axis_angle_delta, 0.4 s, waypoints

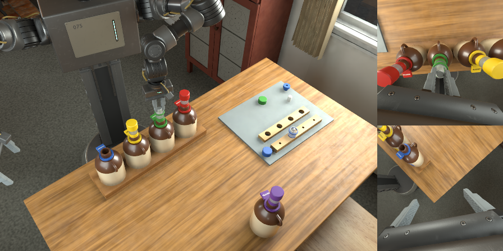R 601 -394 389, 6 25 -97, 97 -26 0, 110. L 451 139 274, 0 0 -100, -4 -100 0, 19. Base. Camera 1336 -128 1234, -59 27 -76, 41 91 0

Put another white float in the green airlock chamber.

right position: 0.0 0.0 0.0; rotation: 0.10 -1.00 -0.01 0.1
left position: 0.0 0.0 0.0; gripper: 3.2
base: 0.0 0.0 0.0
